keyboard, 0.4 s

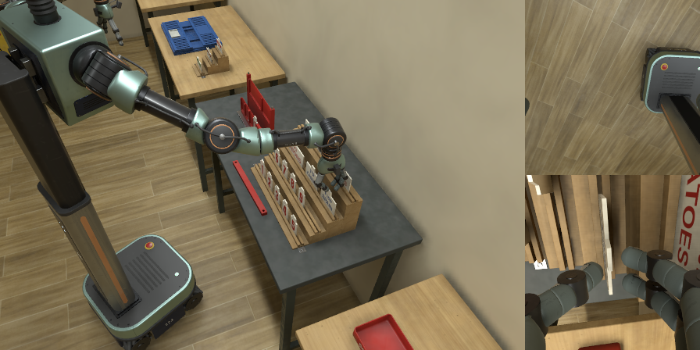R 222 962 896, 11 99 4, 93 -12 36, 14, tips 0 -16 145, 12 15 147, -12 15 147. L -657 803 1638, 0 100 0, 71 0 -71, 126, tips 0 75 145, 12 -74 147, -12 -74 147. Base. Camera 1983, 0 71 70, 100 0 0

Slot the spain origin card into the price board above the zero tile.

R> f5 w2
